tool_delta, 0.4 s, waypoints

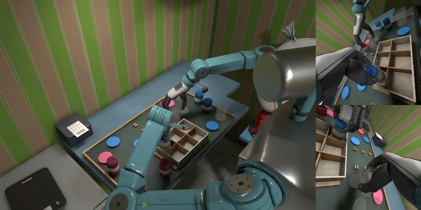R 68 734 852, 0 100 1, -99 0 -17, 55, tips 15 12 124, 21 82 125, 4 82 125. L 15 710 663, 4 100 1, 3 1 -100, 40, tips 15 -19 125, 21 -74 125, 4 -73 125. Base. Camera 824, -1 64 77, 100 2 0

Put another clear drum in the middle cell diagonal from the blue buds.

R500500502500500501488t500505500i500493500m500495500 L500500500500500500505t500503500i500497500m500497500 B500500500
